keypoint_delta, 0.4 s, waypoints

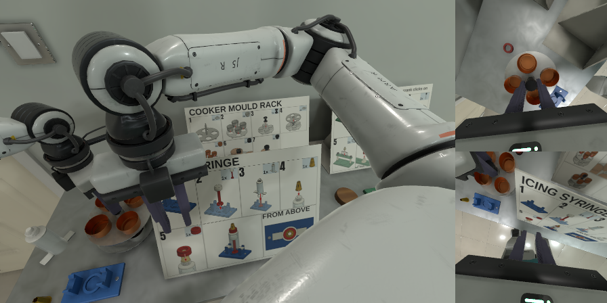R -93 322 156, 2 100 -5, 93 0 37, 25. L -306 437 256, 0 100 0, 77 0 -64, 30. Base. Camera 1360, 0 69 72, 100 0 0

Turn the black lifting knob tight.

R500500501 L500505500463500491537500509 B500500500
